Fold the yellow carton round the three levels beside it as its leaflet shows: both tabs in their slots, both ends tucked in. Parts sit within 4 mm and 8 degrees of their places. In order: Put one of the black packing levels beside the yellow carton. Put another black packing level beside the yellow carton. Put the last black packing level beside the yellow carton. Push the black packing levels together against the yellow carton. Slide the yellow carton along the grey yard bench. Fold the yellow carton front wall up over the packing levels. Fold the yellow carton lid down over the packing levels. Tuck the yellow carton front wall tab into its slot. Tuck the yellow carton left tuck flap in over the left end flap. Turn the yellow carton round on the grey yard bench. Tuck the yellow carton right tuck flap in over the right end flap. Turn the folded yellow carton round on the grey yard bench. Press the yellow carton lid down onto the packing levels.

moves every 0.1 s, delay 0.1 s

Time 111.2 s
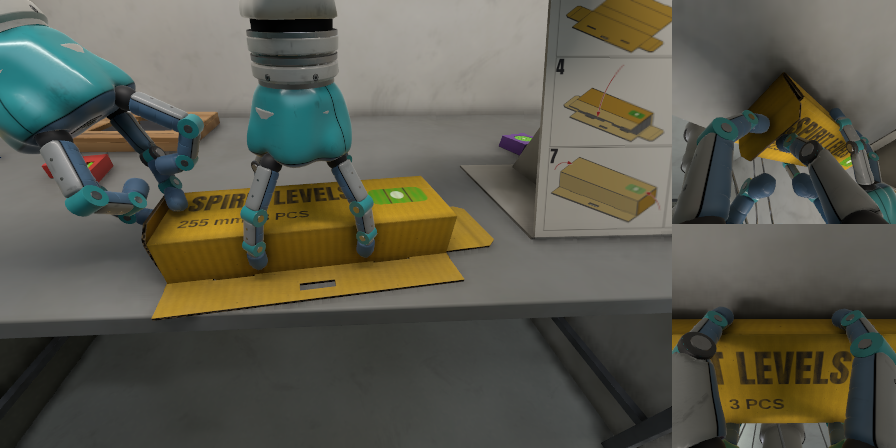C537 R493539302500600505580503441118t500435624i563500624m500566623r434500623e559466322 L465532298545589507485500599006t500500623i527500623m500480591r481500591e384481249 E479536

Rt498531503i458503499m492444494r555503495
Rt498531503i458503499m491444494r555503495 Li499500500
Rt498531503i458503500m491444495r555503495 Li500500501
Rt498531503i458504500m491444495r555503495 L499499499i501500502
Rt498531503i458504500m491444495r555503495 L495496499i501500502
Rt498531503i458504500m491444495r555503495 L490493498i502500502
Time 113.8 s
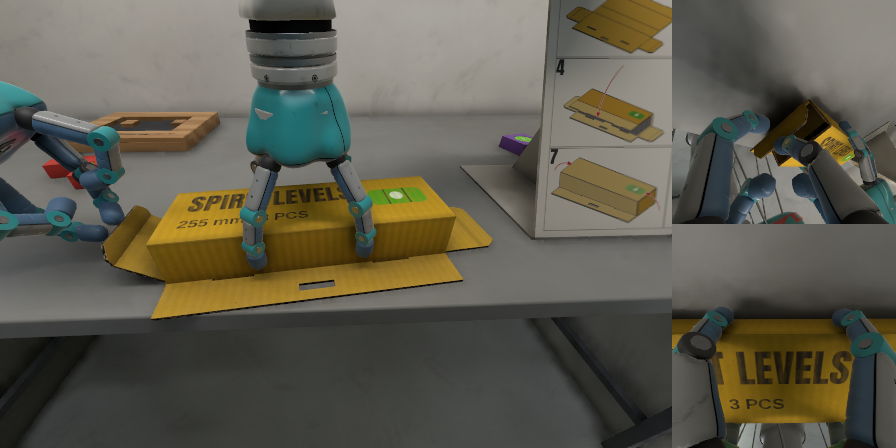C537 R493540302500600505580503441118t500435624i563500624m500566623r434500623e559466322 L451534296555583510484499599003t500497621i527500623m500480591r481500591e374486236 E479536

Rt498530503i462504501m489444494r555504495 L509501499500500494500
Rt498530503i462504501m489444494r555504495 L508500500501500491500
Rt498530503i462504501m489443494r555504495 L508500501502500489500
Rt498530503i462504501m489443494r555504495 L507501500502500487500
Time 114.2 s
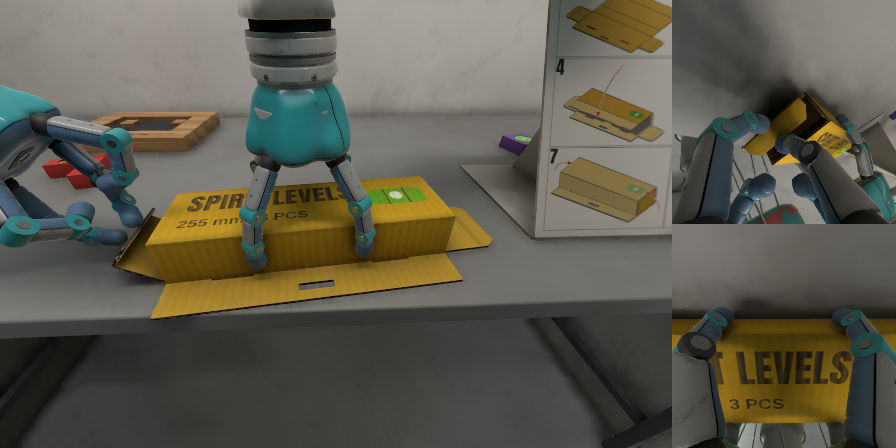C537 R493539302499600505580503441118t500435624i563500624m500566623r434500623e559466322 L455535296563577510485500599004t500498622i527500623m500480591r481500591e375490235 E479536

Rt498530503i462504501m489443494r555504495 L507500500502500485500
Rt498529503i462505501m489444494r555504495 L505501500502500485500
Rt498529503i462505501m489443494r555504495 L504501500502500485500
Rt498529503i463505501m488443494r555504495 L503500500502500486500
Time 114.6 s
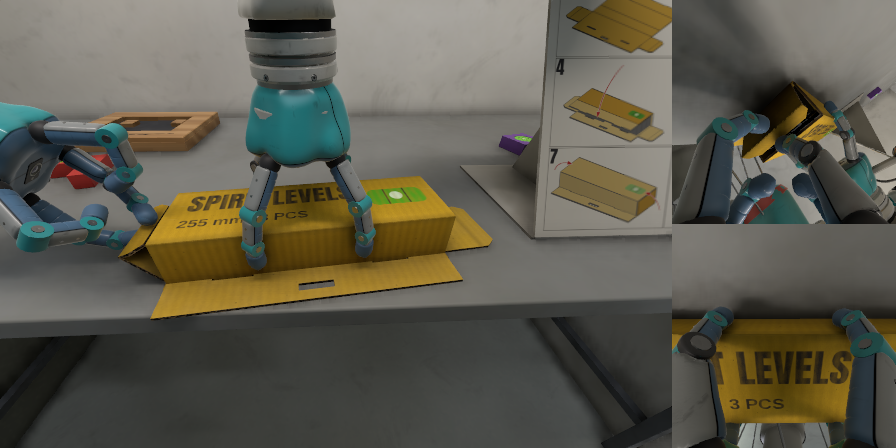C537 R493539302500600505580503441118t500435624i563500624m500566623r434500623e559466322 L458535296577562512485500599004t500498622i527500623m500480591r481500591e375498230 E479536

Rt497529503i463505501m488443494r555504495 L502500500502500488500
Rt497529503i463505501m488443493r555504495
Rt497529503i463505501m488443494r555504495 L501500499501500498500
Rt497529503i463505501m488443494r555504495 Li499500500
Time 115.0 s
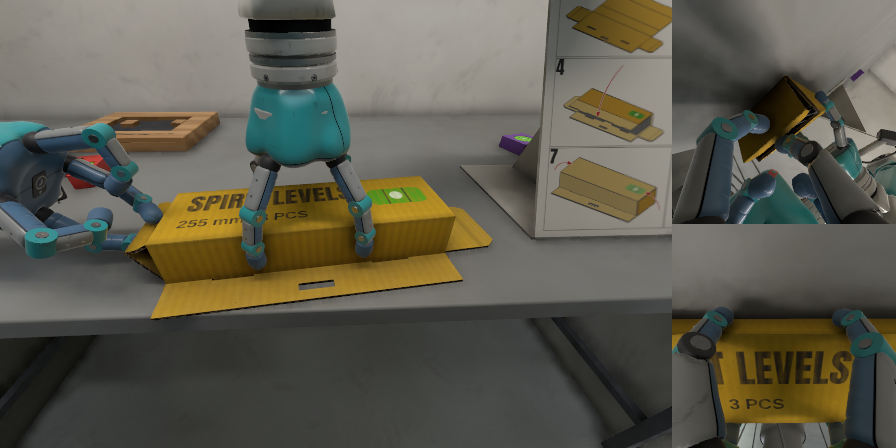C537 R493539302500600505580503441118t500435624i563500624m500566623r434500623e559466322 L459535297586549513485500599004t500498622i527500623m500480591r481500591e376505227 E479536

Rt497529503i463505501m488444494r555504495
Rt497529503i463505501m488444494r555504495 Li491500500
Rt497529503i463505501m488444494r555504495 Li492500501
Rt497529503i464505501m488443494r555504495
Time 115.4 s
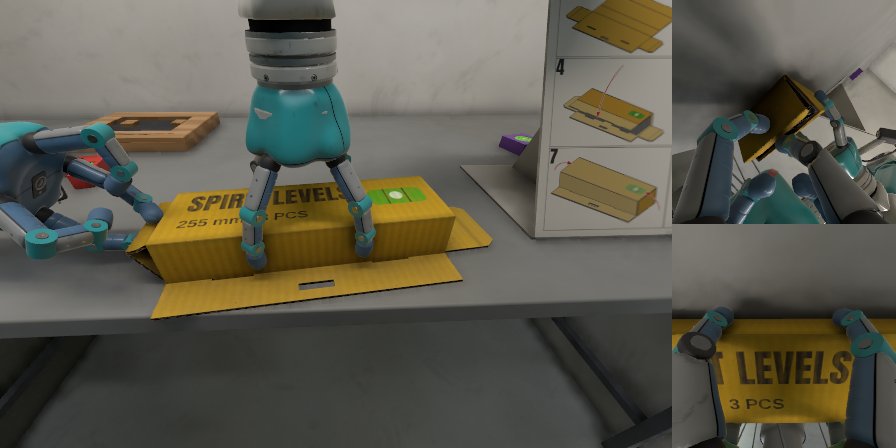C537 R493539302499600505580503441118t500435624i563500624m500566623r434500623e559466322 L459535297586548514485499599004t500498622i526500623m500480591r481500591e376505226 E479536

Rt497529503i464505501m488443493r555504495 Li495500500
Rt497529503i464505501m488443493r555504495
Rt497529503i464505501m487443493r555504495
Rt497529503i464505501m487444494r555504495
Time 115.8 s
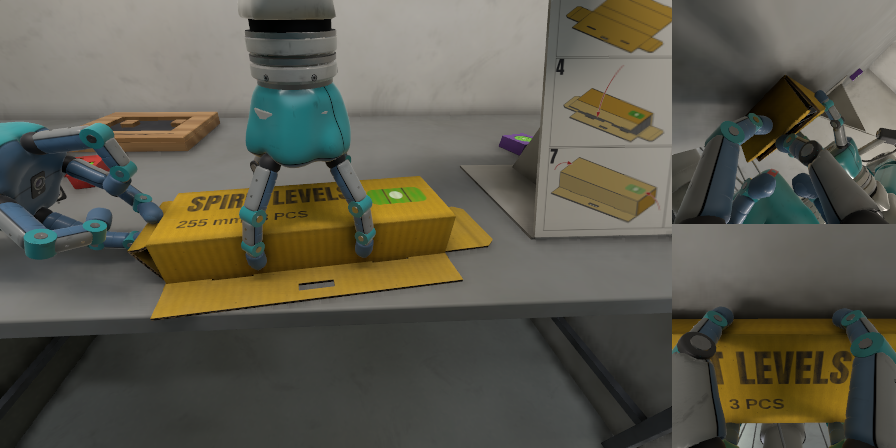C537 R493539302499600505580503441118t500435624i563500624m500566623r434500623e559466322 L458535297586548514485499599005t500499622i524500625m500480591r481500591e376505226 E479536

Rt497529503i464505501m487444494r555504495
Rt497529503i464505501m487443493r555505495
Rt497529503i464505501m487443493r555505495
Rt497529503i465505502m487443494r555505495
Rt497529503i465505502m487444494r555505495
Rt497529503i465505502m487443494r555505495
Rt497529503i465505502m487443493r555505495 L501499500
Rt497529503i465505502m487443493r555505495 L502496500
Rt497529503i465505501m487443493r555505494 L503493500
Rt497529503i465505502m487443493r555505495 L504492500
Rt497529503i465505502m487443493r555505495 L504492500
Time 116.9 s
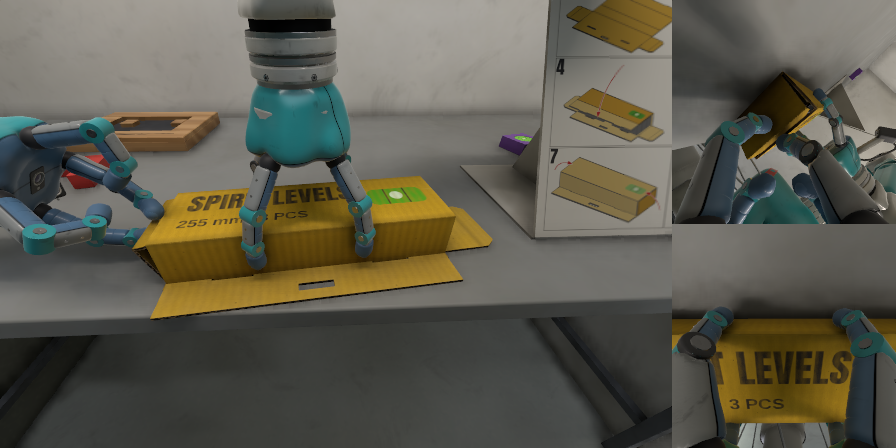C537 R493539302499600505580503441118t500435624i563500624m500566623r434500623e559466322 L459533297586549514485499599006t500500623i525500626m500480591r481500591e376505227 E479536

Rt497529503i465505502m486443493r555505495 L505494500
Rt497529503i466505502m486443493r555505495 L505495501
Rt497529503i466505502m486443493r555505495
Rt497529503i466505502m486443493r555505495 L503497500500500499500
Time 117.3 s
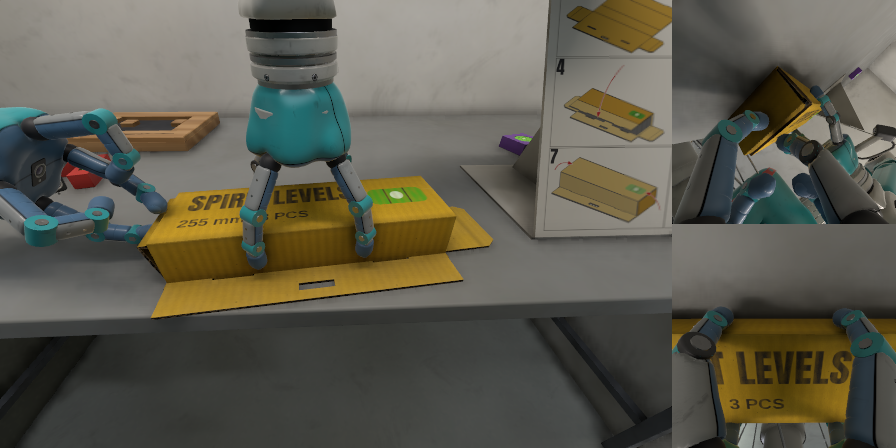C537 R493539302499600505580503440118t500435624i564500624m500566623r434500623e559466322 L460532297586549514485499599006t500500623i529500627m500480591r481500591e376504228 E479536

Rt497529503i466505502m486443493r555505495
Rt497529503i466505502m486442493r555505495
Rt497529503i466505502m486443493r555505495
R500501499t497529503i466505502m486443493r555505495 L503497500
R500501498502500501500t497529503i466505502m486443493r555505495 L504496501
R500501497503500501500t497529503i466505502m486442493r555505495 L504496502
R500502496t497529503i466505502m486442492r555505495 L504496502
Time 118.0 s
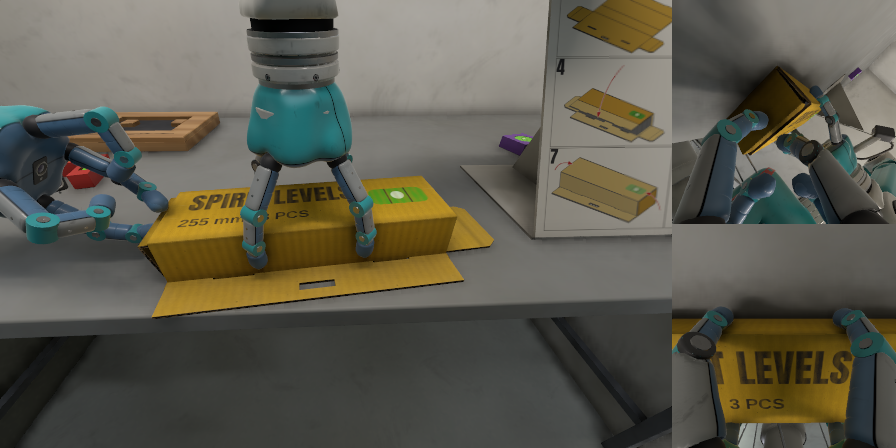C537 R493539302499600506580504440118t500435624i564500624m500566623r434500623e560466322 L460532297586549513485500599006t500500623i529500627m500480591r481500591e376504228 E479536

Rt497529503i466505502m486441492r555505495
R499502496502499500500t497529503i466506502m486441492r555505495
Rt497529503i466506502m486442493r555505495
Rt497529503i466506502m486443493r555505495
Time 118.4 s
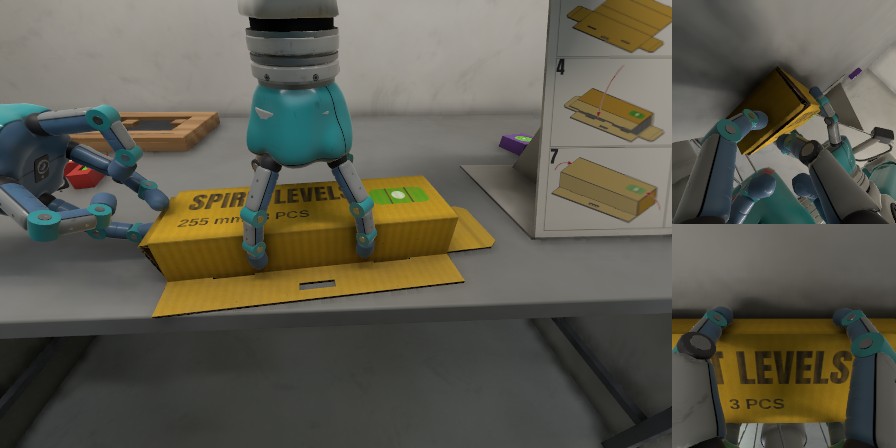C537 R493539302500600507580505440118t500434624i564500624m500566623r434500623e559466322 L460532297586549513485500599006t500500623i530500627m500480591r481500591e377504228 E479536

R499503497t498521504i474503503m492452498r542503500
R499502497t499507502i491501502m497485503r514501503 L500497499
R500501498t500499500i500500501m500501500r499500500 L497497497
R500500499t500499500i501500501m500502500r498500500
R501498499503500500500t500499501i502500501m500502501r498500501
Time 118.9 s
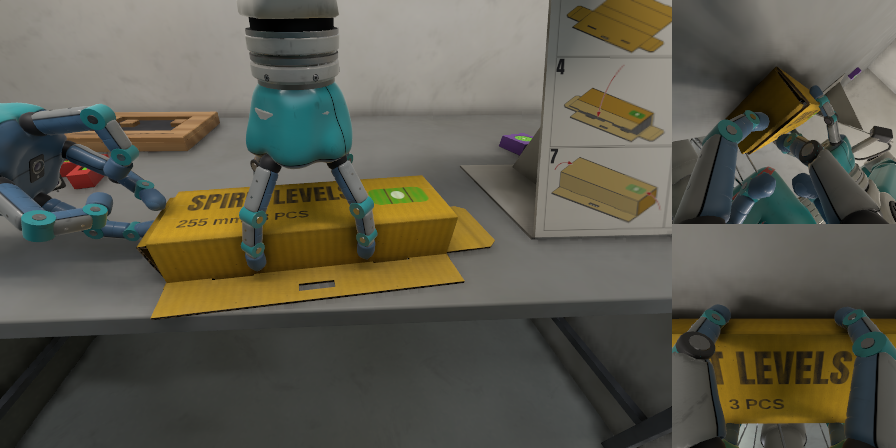C537 R493539301499600507580505440123t500431623i566500623m500568623r432500623e559466322 L460531297586549513485500599006t500500623i526500626m500480591r481500591e376504227 E479536

R501498499507500501500t500499501i501500501m500502501r498500501
R500498498511500502500r499500501
R500498497512500502500
R500498498511500502500i499500501 L500499499
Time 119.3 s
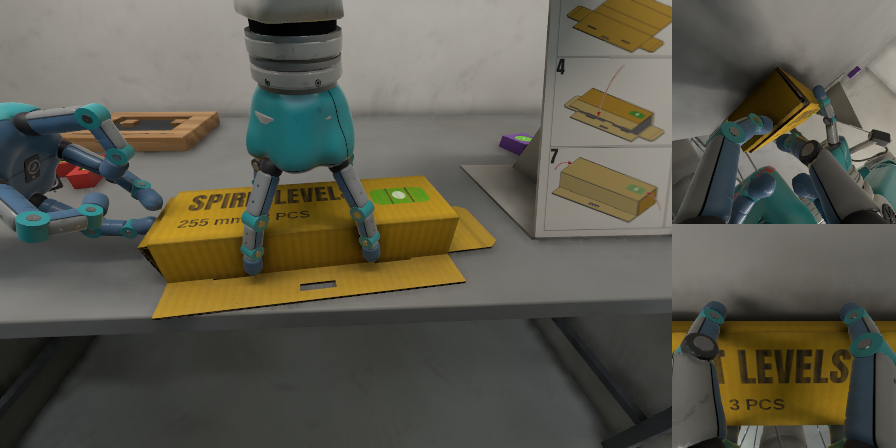C537 R493539301498599515580511441126t500429624i570500624m500573623r428500623e558465322 L459531297587548514485500599006t500500623i523500625m500480591r481500591e376504227 E479536

R501498499507501501500m500498501r502500501
Ri498500501
R500499499
Rr503500501 Li497500500
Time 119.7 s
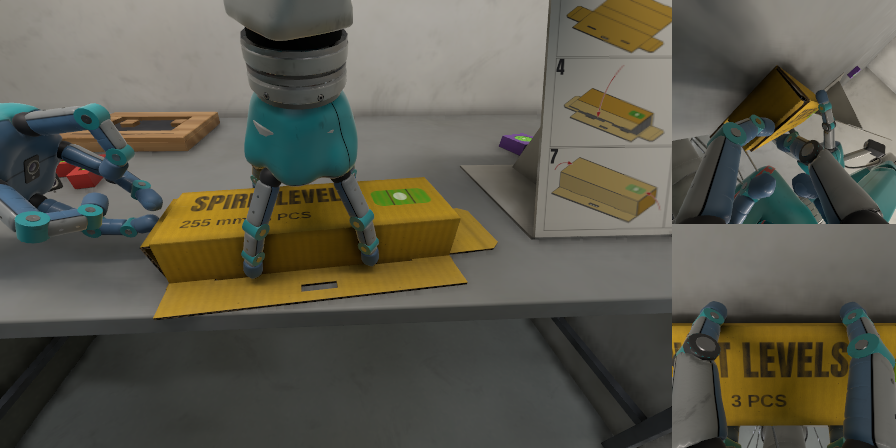C537 R493539301496597525579518442126t500429624i570500624m500573623r427500623e555464322 L459531297587548514485500599006t500500623i521500625m500480591r481500591e376504227 E479536

Rt500505501i493500502m500491503r509500503 Li496500500
R501500499t500519504i472500505m500470506r529500506
R501502499501499500500t500532504i452500502m500450503r549500503
Rt500536503i445500499m500443500r557500500
Ri447500498m500443499r556500499
R501503499
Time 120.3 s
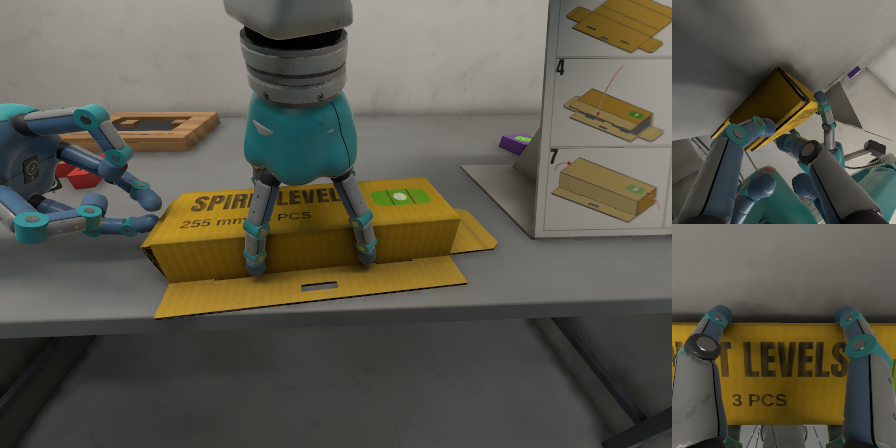C537 R493539301496597525579518442123t500433625i566500625m500570624r430500624e556464322 L459531297587548514485500599006t500500623i520500625m500480591r481500591e376504227 E479536

R501504498
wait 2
R501503497503500500500t500537501i444501496m500439497r560501497
R501503496505500500500t500538501i443501495m500438496r561501496
R501503495506499500500i443501495r561501496 L503499500
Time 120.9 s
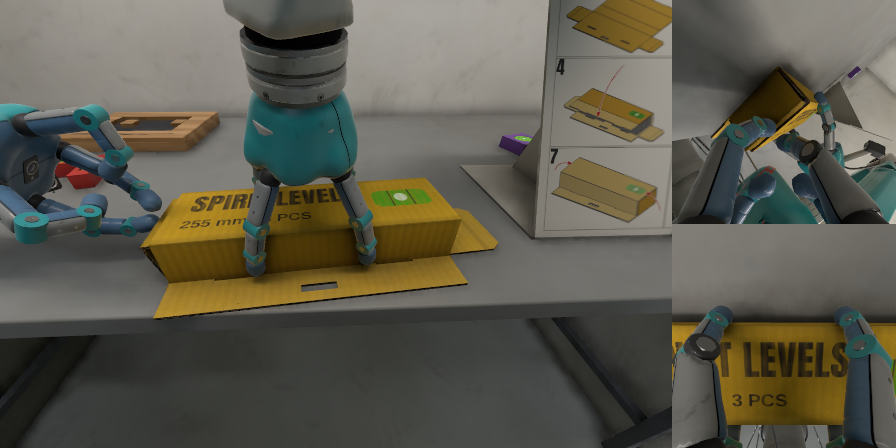C537 R493539301496597526579519442122t500434625i565500625m500570624r431500624e555464322 L459531297587548514485500599006t500500623i519500625m500480591r481500591e376504227 E479536

R501503494506499501500i443501495m499438496r561501496 L505499500500501500500
R501503495i444501495m499438496r561501496 L507500500
L507500500
R501504496 L505500501
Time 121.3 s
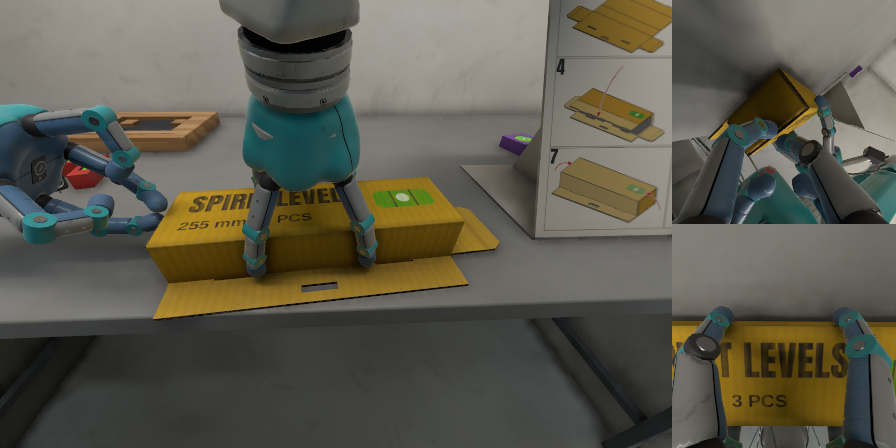C537 R494538300495596529579521442121t500434625i564500625m500569624r432500625e554464321 L461532297586549513486500599006t500500623i517500624m500480591r481500591e376504228 E479536

R501504495 L503499502
R501504495503499500500 L503499502
hold
R500504496
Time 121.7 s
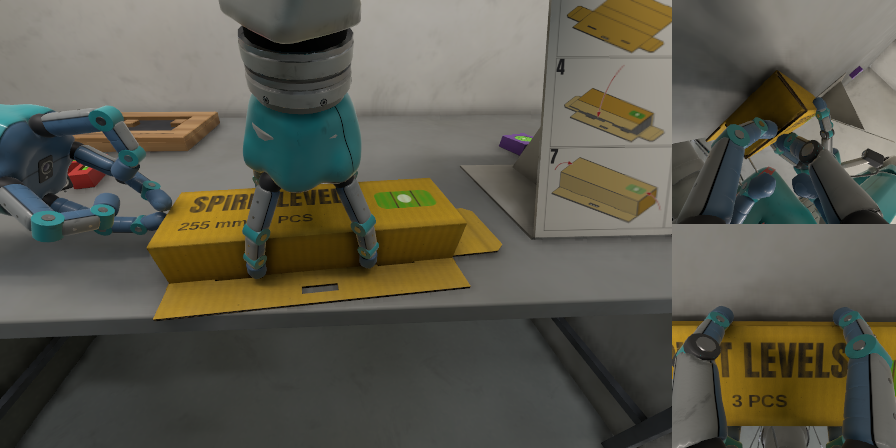C537 R494538300496596529578521442121t500434625i564500625m500569624r432500625e554464321 L461532297586549512486500599006t500500623i518500625m500480591r481500591e377504229 E479536

hold
Rt500535502i447500497m500443498r557500498 L501499500501501500500
Rt500531502i452500499m500448500r551500500 L493497498500501505500
R500502497t500528502i456500500m500452501r547500501 L484496496499501512500
R500491499501499499500t500526503i459500501m500456502r544500502e498491499 L472497495498501519500e494485501
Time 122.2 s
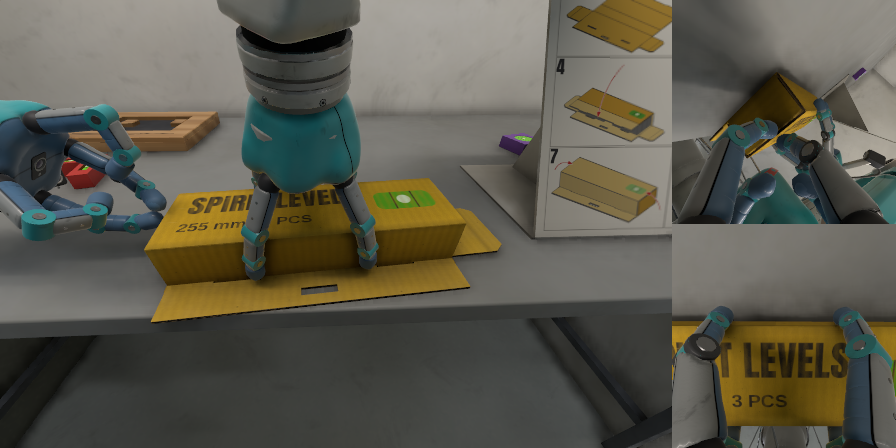C537 R494538299495596529579521442121t500434625i565500625m500569624r431500624e554464321 L459531297584553511487499599006t500500623i517500625m500480591r481500591e376503229 E479536

R500479502499498499500t500525503i462500502m500458503r542500503e504483499 L465499494497501524500e487461502
R500475504499490500500t500523503i463500502m500459503r540500503 L462500494496500526500
R501479503499480500500i465500502m500461503r539500503 L463499495497500525500
R501488502499473500500t500522503r538500503 L471501495498500520500
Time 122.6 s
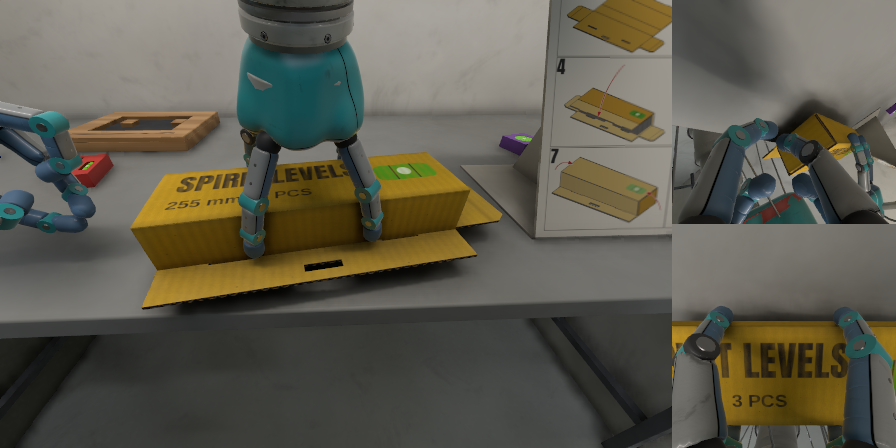C537 R494531300493596526585519451121t500434625i565500625m500569624r431500624e556458321 L443532295560579508488500599006t500500623i517500625m500480591r481500591e371487230 E479536

R501494502500470500500i466500503m500462504 L479501497498500514500
R501498502500469500500t500521503m500463504r537500504 L490500498499500508500
R501499501500468500500i467500503
R501499501500468500500
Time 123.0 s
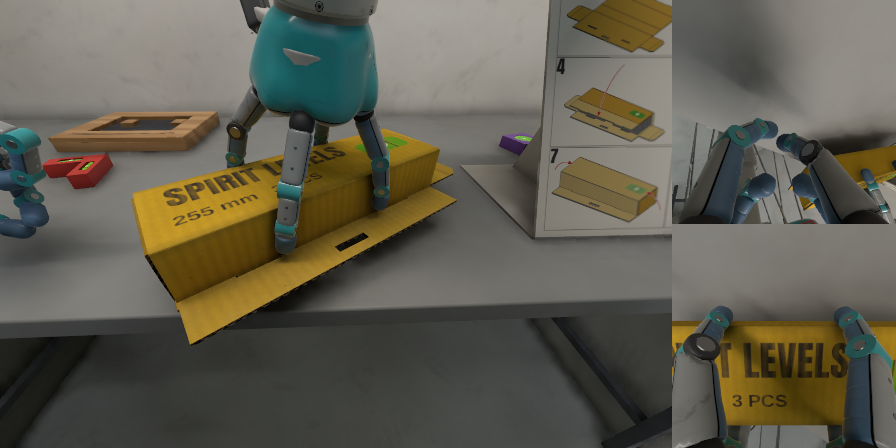C537 R493529301483596520598519493122t500434625i565500625m500569624r431500624e564456322 L435533294545589506487499599006t500500623i517500625m500480591r481500591e370480231 E479536

R502498502500468499500e517496500
R502498503500468499500
R501498503500468500500
R501499502500468500500
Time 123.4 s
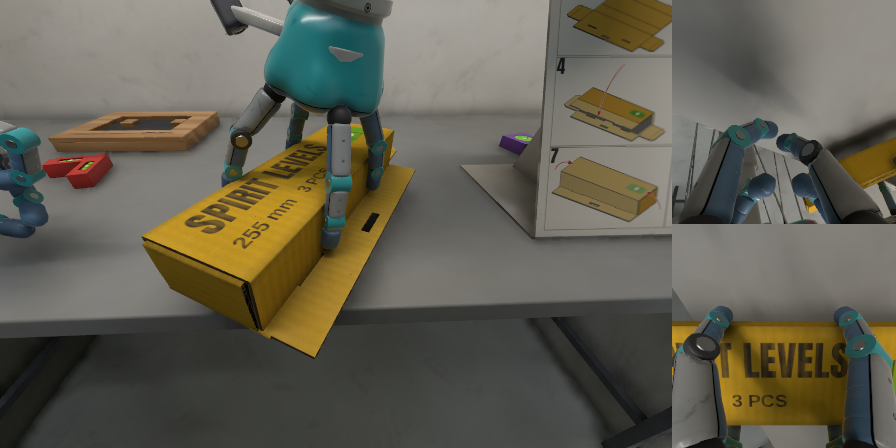C537 R494529302476597510590518540122t500434625i565500625m500569624r431500624e571455322 L435533294545589506488499599006t500500623i517500625m500480591r481500591e370480231 E479536

R501498502500467500500
R501498502500468500500e506498499
R501498502500468500500
R501498502500468500500
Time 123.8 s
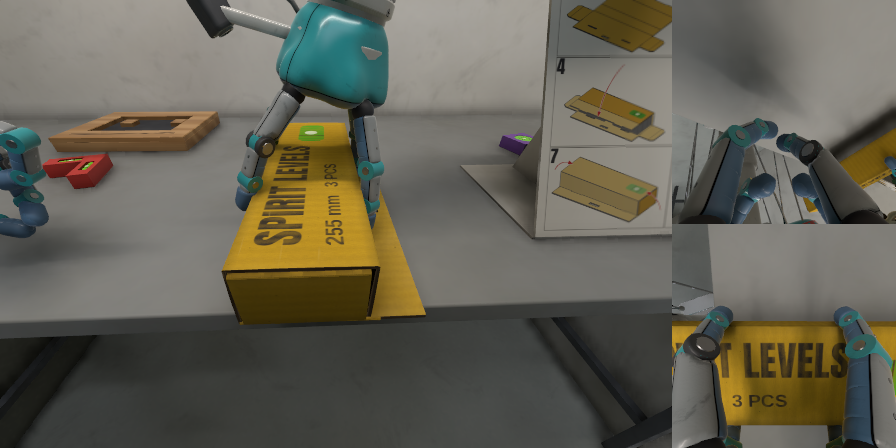C537 R494529303474597498561518577122t500434625i565500625m500569624r431500624e575456321 L435533294545589506488499599006t500500623i517500625m500480591r481500591e370480231 E479536

R501498501500467500500
R501499500500467500500
R501499500500468500500
R501498501500468500500
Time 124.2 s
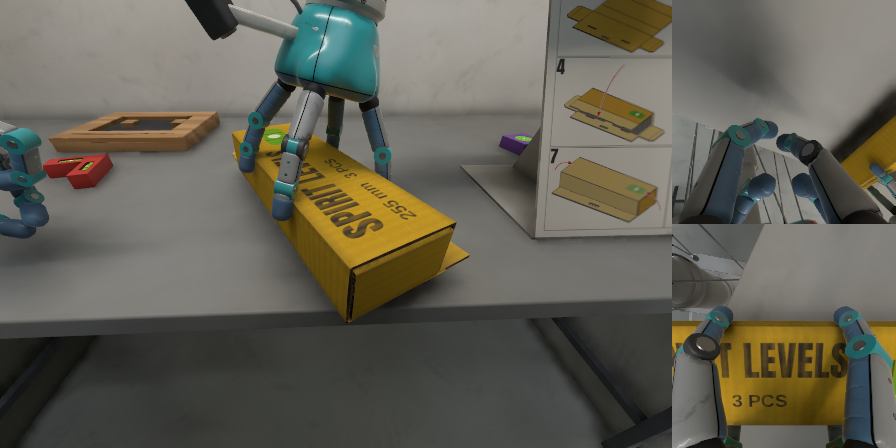C537 R494529304478597486517518597122t500434625i565500625m500569624r431500624e575458322 L435533294545589506488499599006t500500623i517500625m500480591r481500591e370480231 E479536

R500498501500467500500
R500498500500467500500
R500498500500468500500 L501500500
R500499500500468500500 L506505504
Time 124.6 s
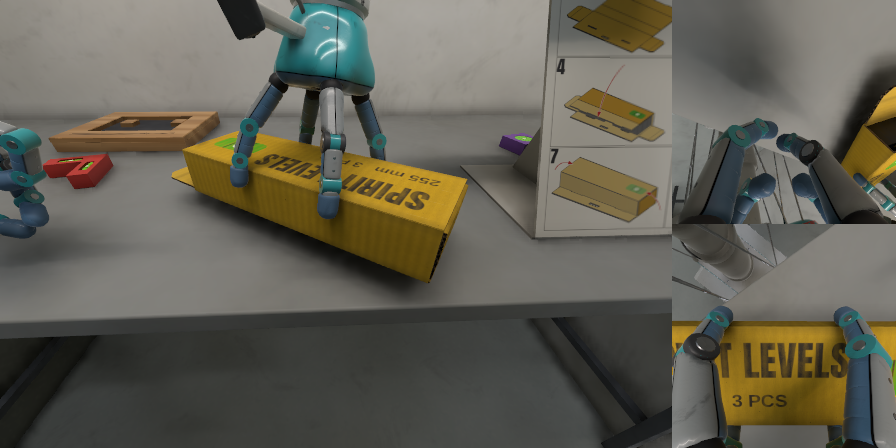C537 R495529304488597477470518594122t500434625i565500625m500569624r431500624e573461322 L435533294545589506488499599006t500500623i517500625m500480591r481500591e370480231 E479536

R500499501500468500500e485501501 L511511508
R500498501500470500500 L513513509
R500497500500474500500 L511511508
R500497499500481500500 L506504505
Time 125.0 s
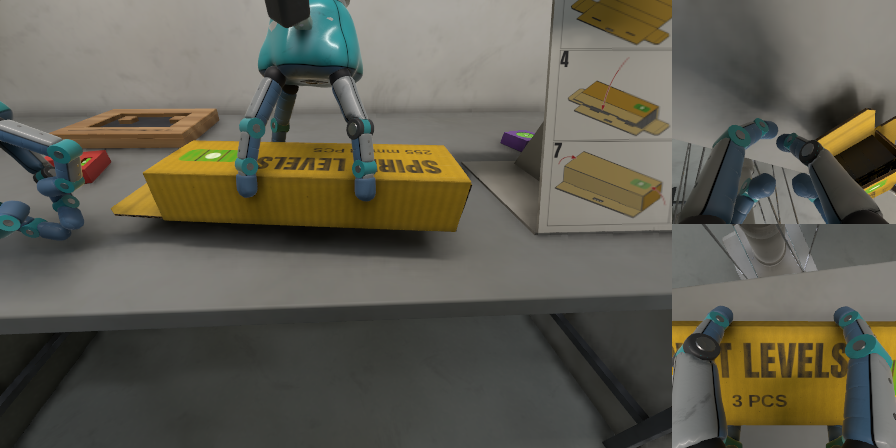C537 R495528304499597474431518570122t500434625i565500625m500569624r431500624e567461322 L440536297545589506488500599006t500500623i517500625m500480591r481500591e373482235 E479536

R500499499500487500500 L503501501
R500499500501494500500
R500498500501498500500
hold
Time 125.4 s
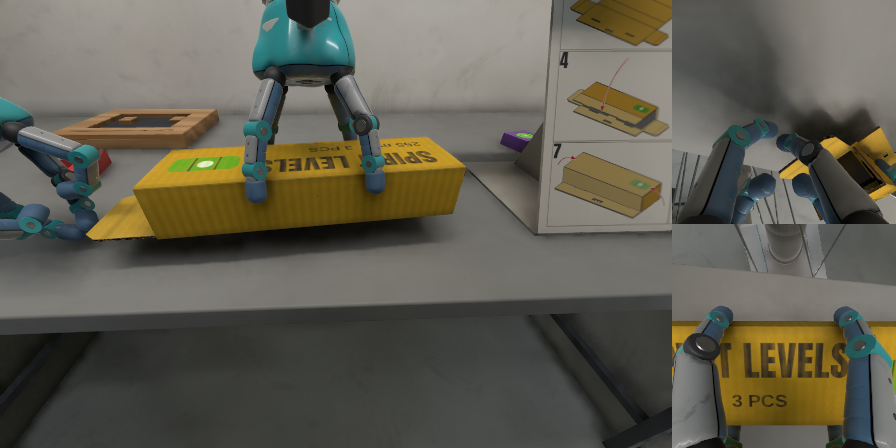C537 R495528305503597475421518558122t500434625i565500625m500569624r431500624e564462322 L441538298545589506488499599006t500500623i517500625m500480591r481500591e374483236 E479536

R500498499
Li505500499
hold
Li505500499
Li505500499
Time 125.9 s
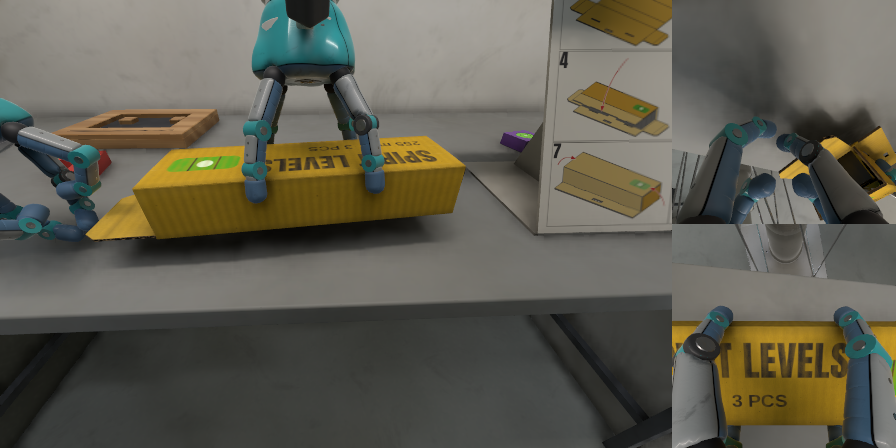C537 R495528305503597475421518558122t500434625i565500625m500569624r431500624e564462322 L441538298545589506488499599006t500500623i520500624m500480591r481500591e374483236 E479536

Li506500500
hold
Li503500500
hold
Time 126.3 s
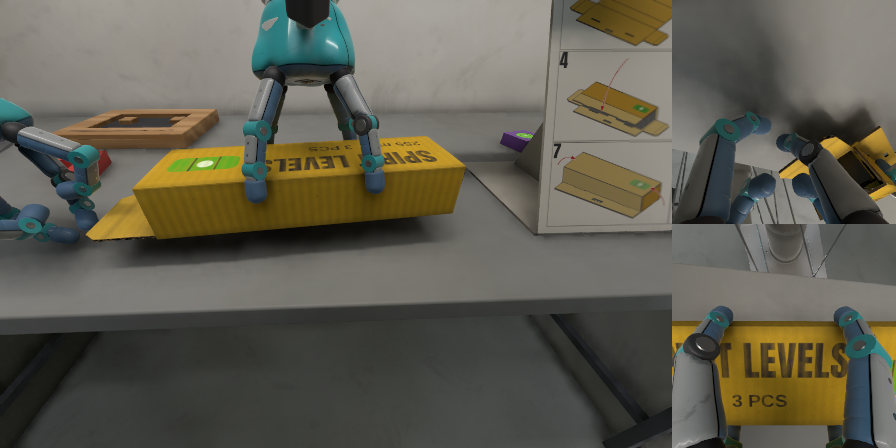C537 R495528305503597475421518558122t500434625i565500625m500569624r431500624e564462322 L441538298545589506488499599006t500500623i526500623m500480591r481500591e374483236 E479536

hold
hold
Rt500526503i459499501m500456502r544499502 L509500499499499500500
Rt500528503i457499501m500454502r546499502 L517502499499498500500
Rr547499502 L520501500
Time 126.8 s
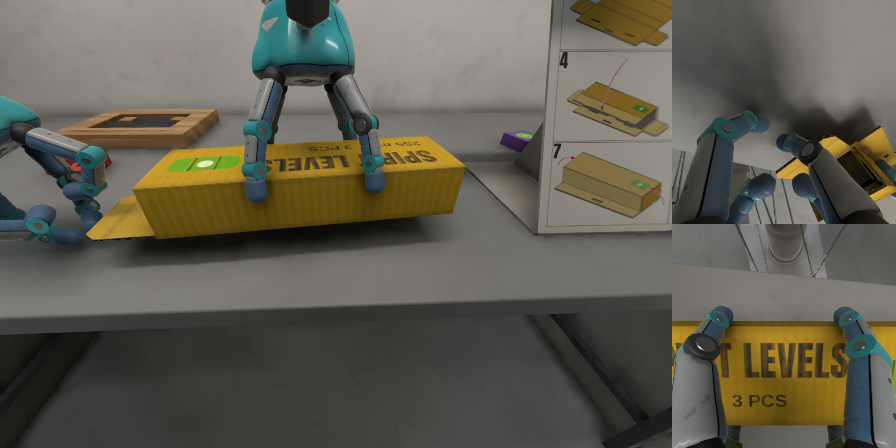C537 R495528305503597475421518558121t500434625i565500625m500569624r431500625e564462322 L443538298545589506487500599006t500500623i527500623m500480591r481500591e375484237 E479536

R501500499 L517499501
R500508499 L511497501
R498516498 L508496500
R497519498 L506496500
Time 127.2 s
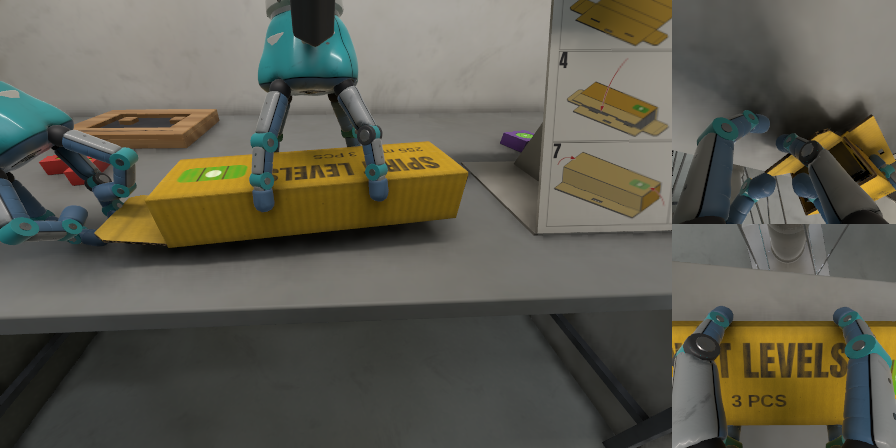C537 R496531305505597475421519558121t500434625i565500626m500569624r431500625e564463322 L448538299545589506485501599005t500499622i527500623m500480591r481500591e377484240 E479536

R497518499 L506495500
R499510499 L509491500
R500503499 L511487501
L513486502
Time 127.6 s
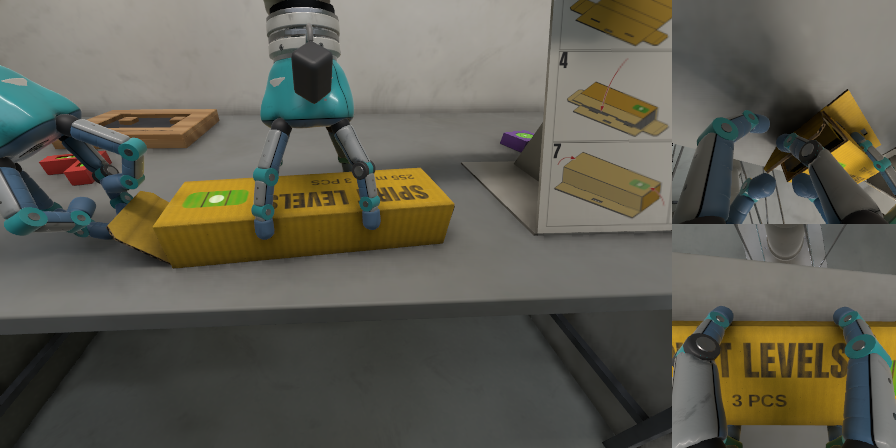C537 R495537305503597475421517558121t500434625i565500625m500569624r432500625e564467323 L451536299545589506486500599006t500500623i527500623m500480591r481500591e378484242 E479536

L514487502
L513490501
L512492501
L511492501
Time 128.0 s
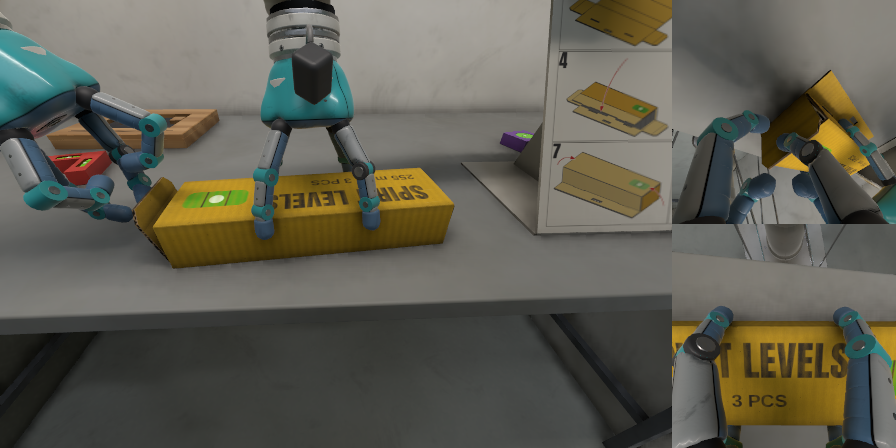C537 R495537305503597475421517558121t500434625i565500625m500569624r432500625e564467323 L457532300545589506486500599006t500500623i527500623m500480591r481500591e381482245 E479536

L511493501
L511496501
L513497501
L514498500
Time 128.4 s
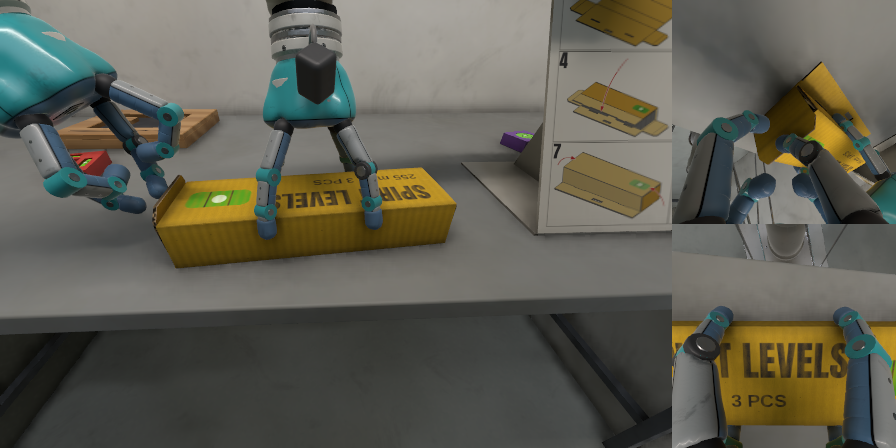C537 R495537305503597475421517558121t500434625i565500625m500569624r431500625e564467323 L460530301544590506485500599004t500498622i527500623m500480591r481500591e383481248 E479536

L514498500
L512499500
L510501499
hold
